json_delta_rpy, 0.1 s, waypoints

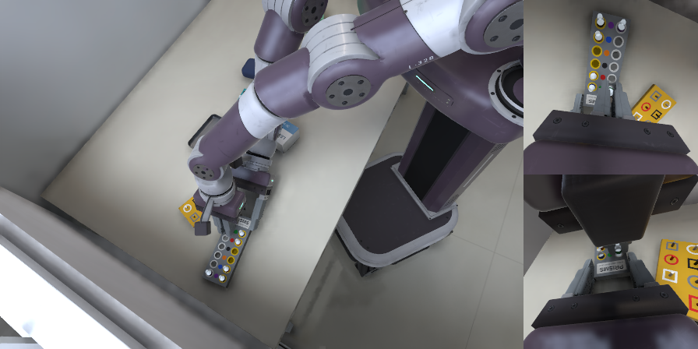R 547 53 21, 64 63 -45, 70 -71 0, 60. L 581 63 37, 19 18 -96, 70 -71 1, 10. Camera 499 355 722, -5 -48 -87, -91 39 -16

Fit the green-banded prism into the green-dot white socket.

{"right": {"position": {"x": -1.8, "y": -0.3, "z": -5.7}, "rotation": {"roll": -0.6, "pitch": 0.6, "yaw": 0.0}, "grip": 0.53}, "left": {"position": {"x": 0.9, "y": -0.2, "z": -6.2}, "rotation": {"roll": -0.4, "pitch": 0.1, "yaw": 0.4}, "grip": 0.06}}
